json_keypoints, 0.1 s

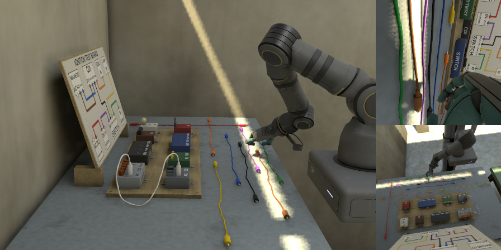R 274 -362 34, 4 -76 -65, 100 5 0, 13, tips 14 22 90, 14 57 91, 6 37 62. Base. Camera 500 1037 470, 1 -97 -26, -100 -1 1
{"arm": {"points": [269.3, -270.3, 111.9, 257.8, -362.3, 34.0, 290.3, -360.7, 34.1], "thumb": [14.1, 21.9, 90.5], "index": [14.5, 57.1, 91.5], "middle": [5.6, 36.9, 61.9]}, "base": [0.0, 0.0, 0.000]}

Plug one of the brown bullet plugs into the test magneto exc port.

{"arm": {"points": [269.1, -270.5, 108.2, 257.7, -362.4, 30.3, 290.0, -360.8, 30.3], "thumb": [14.1, 22.1, 90.4], "index": [14.5, 57.0, 91.4], "middle": [5.6, 36.1, 61.4]}, "base": [0.0, 0.1, 0.000]}
